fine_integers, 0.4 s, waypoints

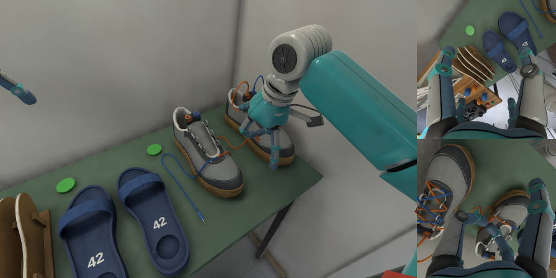R 356 -342 136, 22 -2 -98, 29 96 5, 0, tips 0 -6 112, 86 0 116, 0 7 112, -86 0 116. L 479 88 312, 0 0 -100, 0 -100 0, 126, tips 0 73 123, 73 0 123, 0 -73 123, -73 0 123. Base. Head -36 44. Camera 142 -48 463, 58 -42 -70, -59 -81 0
35570,-34241,13627,4386,28884,237,0,0,-604,11206,8582,0,11584,0,706,11227,-8620,0,11635,47933,8814,31215,-31413,-3,29,12610,0,7271,12312,7281,0,12308,0,-7280,12308,-7280,0,12308,0,0,0,-6286,7754

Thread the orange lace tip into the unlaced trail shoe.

36447,-32555,13411,10112,27049,614,0,0,-226,10951,8590,0,11575,0,114,10875,-8611,0,11643,47910,8821,31227,-31415,-4,22,12610,0,7274,12311,7282,0,12307,0,-7282,12307,-7282,0,12307,1,0,0,-6279,7756
